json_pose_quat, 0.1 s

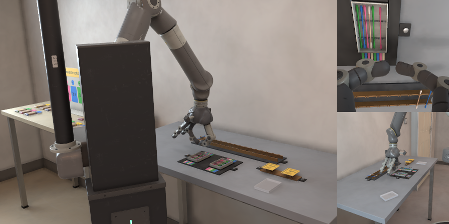R 311 -396 48, 7 4 -100, 88 47 8, 8, tips 0 -17 158, 30 124 157, 0 15 160, -30 125 157. Base. Camera -1118 135 580, 93 -26 -24, -28 -96 -5
{"arm": {"position": [0.311, -0.396, 0.048], "rotation": [0.022, 0.511, 0.858, 0.035], "gripper": 0.008, "thumb": [0.000, -0.017, 0.158], "index": [0.030, 0.124, 0.157], "middle": [0.000, 0.015, 0.160], "ring": [-0.030, 0.125, 0.157]}, "base": [0.000, 0.000, 0.000]}

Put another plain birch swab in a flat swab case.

{"arm": {"position": [0.357, -0.422, 0.049], "rotation": [0.040, 0.507, 0.859, 0.062], "gripper": 0.007, "index": [0.030, 0.125, 0.157], "middle": [0.000, 0.013, 0.159]}}
